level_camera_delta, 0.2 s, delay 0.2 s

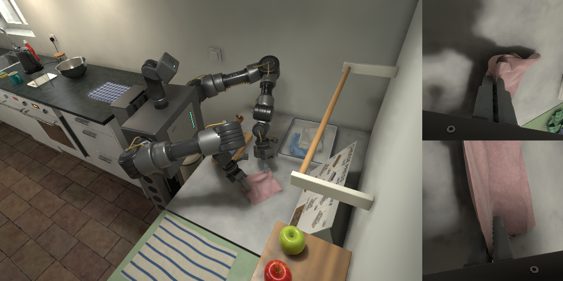R 29 994 765, 48 85 -22, 41 -43 -80, 4. L 126 967 833, 2 89 -47, 41 -43 -80, 3. Base. Camera 1026, -10 66 75, 99 14 0

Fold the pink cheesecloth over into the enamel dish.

R497500504501499500499 L500502503501499499501 B500500500
